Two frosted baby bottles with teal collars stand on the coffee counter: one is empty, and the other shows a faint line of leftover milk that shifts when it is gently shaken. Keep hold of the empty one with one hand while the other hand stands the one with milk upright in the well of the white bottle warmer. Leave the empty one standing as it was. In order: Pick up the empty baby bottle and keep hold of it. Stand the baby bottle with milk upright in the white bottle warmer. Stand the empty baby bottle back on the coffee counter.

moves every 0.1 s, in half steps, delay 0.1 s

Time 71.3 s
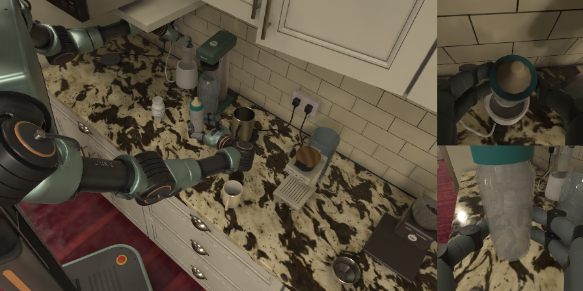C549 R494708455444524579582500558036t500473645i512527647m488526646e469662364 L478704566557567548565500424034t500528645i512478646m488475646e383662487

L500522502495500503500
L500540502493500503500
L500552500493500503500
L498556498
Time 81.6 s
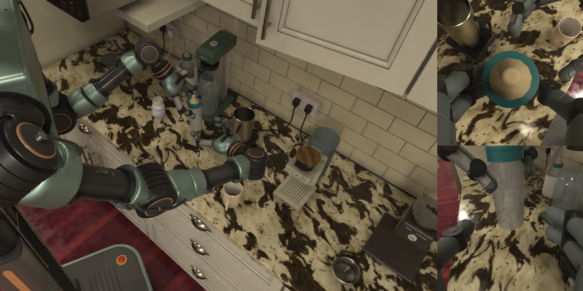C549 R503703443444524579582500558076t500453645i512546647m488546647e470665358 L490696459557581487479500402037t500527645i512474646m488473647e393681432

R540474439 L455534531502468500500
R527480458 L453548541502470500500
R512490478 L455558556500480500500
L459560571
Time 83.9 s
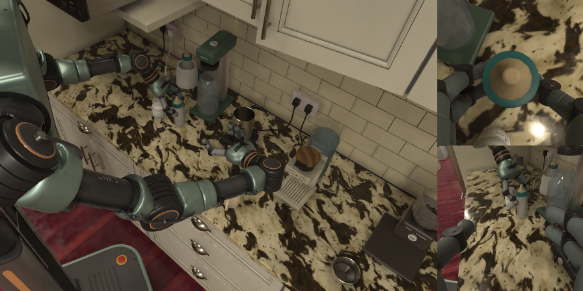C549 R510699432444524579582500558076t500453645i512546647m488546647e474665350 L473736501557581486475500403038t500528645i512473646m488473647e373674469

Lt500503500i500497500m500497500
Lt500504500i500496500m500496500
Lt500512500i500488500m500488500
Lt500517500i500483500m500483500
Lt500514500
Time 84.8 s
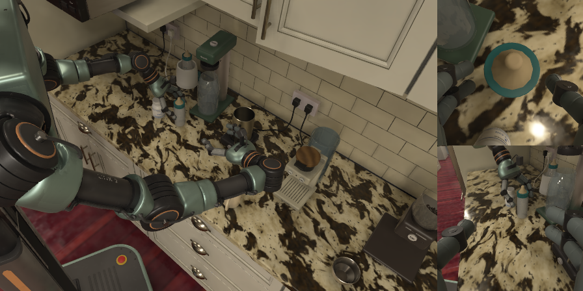C549 R511699432444524579582500558076t500453645i512546647m488546647e474665350 L473737501557581486475500403076t500547645i512454646m488454647e373674469

L494478499
L484458502
L467438507499500496500
L448426510497500491500
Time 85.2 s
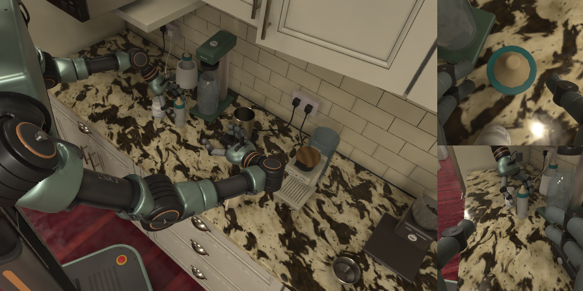C549 R511699432444524579582500558076t500453645i512546647m488546647e474665350 L472733502557581486475501403077t500547645i512454646m488454647e370673470

L437418515495502481500
L437422513494502475500
L450436510493500479500
L467456505496500485500
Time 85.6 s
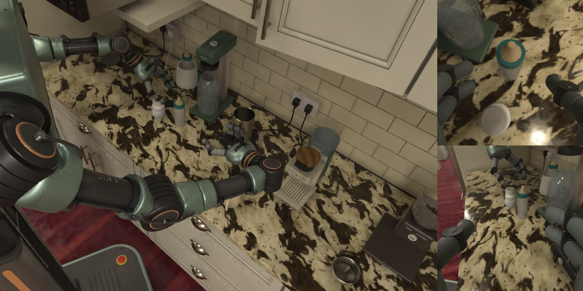C549 R510699432444524579582500558076t500453645i512546647m488546647e474665350 L461717504565574483475501403077t500547645i512454646m488454647e351659483

L486476502
L496490499
hold
hold
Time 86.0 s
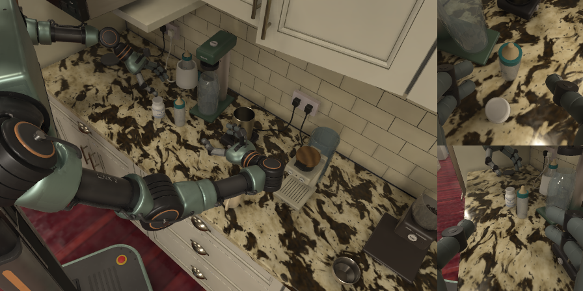C549 R511699432444524579582500558076t500453645i512546647m488546647e474665350 L457711505570569482475501403077t500547645i512454646m488454647e344649489

R496498497
hold
L496498497
L497498495
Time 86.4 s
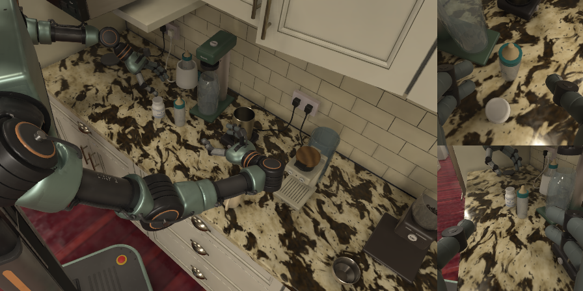C549 R510699432444524579582500558076t500453645i512546647m488546647e474665350 L457711506570569482475501403077t500547645i512454646m488454647e344649489

hold
hold
hold
hold
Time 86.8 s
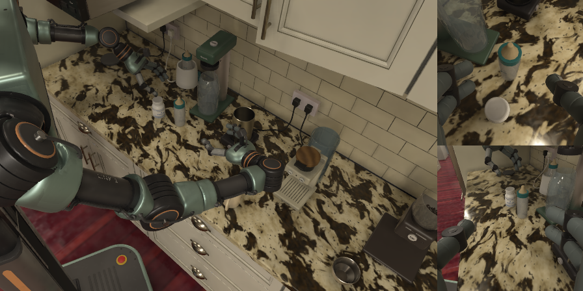C549 R510699432444524579582500558076t500453645i512546647m488546647e474665350 L457711505570569482475501403077t500547645i512454646m488454647e344649489

hold
hold
hold
hold
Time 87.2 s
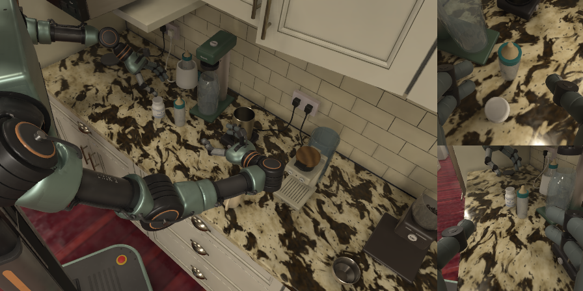C549 R510699432444524579582500558076t500453645i512546647m488546647e474665350 L457712505570569482475501403077t500547645i512454646m488454647e344649489

hold
hold
hold
hold
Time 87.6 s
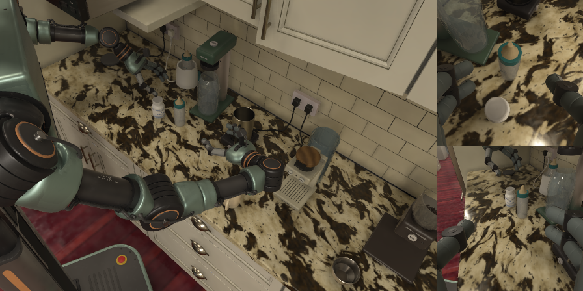C549 R510699432444524579582500558076t500453645i512546647m488546647e474665350 L457712505570569482475501403077t500547645i512454646m488454647e344649489

done
